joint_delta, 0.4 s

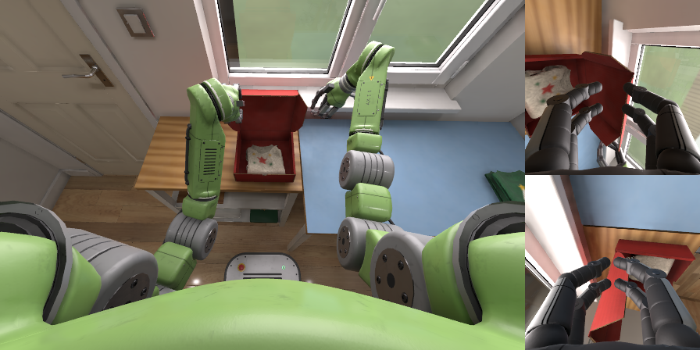R joints 11 24 52 38 158 128 -50, 668 -214 237, 25 34 -91, -97 3 -26, 4, tips 18 -10 147, 18 10 146, -18 10 146, -18 -10 146. L joints -16 -16 68 87 135 112 -25, 591 91 333, 74 -6 -67, 67 2 74, 29, tips 19 22 146, 18 -23 147, -18 -23 147, -18 23 147. Torso joints 707. Base. Head 0 62. Camera 98 -1 775, 47 0 -88, 0 -100 0

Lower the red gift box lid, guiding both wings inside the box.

R500500500500500500500501i500500500m500499500r500501500 L593531544422542620405486t500493500i500508500m500508500r500492500 B500500500
